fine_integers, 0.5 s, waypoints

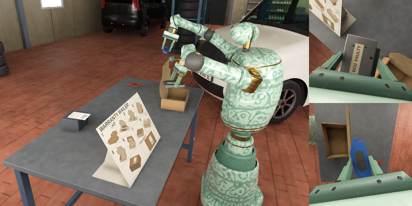R 590 -286 1197, 25 17 -95, 95 17 28, 47. L 472 96 1076, 34 18 -92, 39 -92 -4, 97. Base. Camera 312 1442 1571, 18 -89 -43, -98 -22 4
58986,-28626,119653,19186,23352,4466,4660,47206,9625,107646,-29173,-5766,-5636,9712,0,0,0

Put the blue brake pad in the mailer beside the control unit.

58998,-28460,119750,19175,23350,4435,3623,47234,9771,107708,-29188,-5772,-5649,8702,-2699,-4784,-1187
